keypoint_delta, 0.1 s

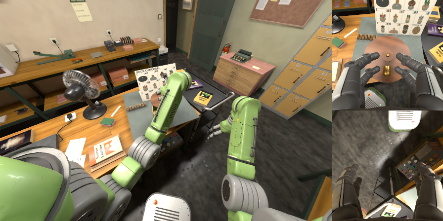R 319 574 306, 0 100 0, -98 0 17, 126, tips 18 -74 147, 18 74 147, -18 74 147, -18 -74 147. L -9 448 529, -25 77 59, 91 -2 41, 36, tips 18 26 147, 18 -26 147, -18 -26 147, -18 26 147. Base. Head 10 48. Camera 791, 0 75 67, 100 0 0

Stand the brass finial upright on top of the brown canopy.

R500500499500500501500500501 L507515483494474527485473525t500501500i500500500m500501500r500500500 B500500500
